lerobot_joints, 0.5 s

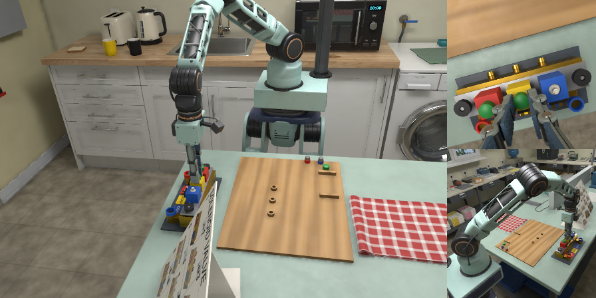R joints 42 49 37 83 -32 58 -91, 574 -183 111, 0 0 -100, 100 7 0, 21. Torso joints 418. Base. Camera 1386 148 709, -82 -25 -51, -26 96 -5
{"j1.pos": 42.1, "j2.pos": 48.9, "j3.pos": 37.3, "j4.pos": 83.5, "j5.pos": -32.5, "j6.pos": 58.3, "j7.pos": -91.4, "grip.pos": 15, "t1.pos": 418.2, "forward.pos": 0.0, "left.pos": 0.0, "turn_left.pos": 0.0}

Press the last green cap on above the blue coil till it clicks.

{"j1.pos": 42.2, "j2.pos": 48.6, "j3.pos": 37.4, "j4.pos": 83.3, "j5.pos": -32.3, "j6.pos": 58.7, "j7.pos": -91.6, "grip.pos": 26, "t1.pos": 418.5, "forward.pos": -0.2, "left.pos": -0.1, "turn_left.pos": 0.0}
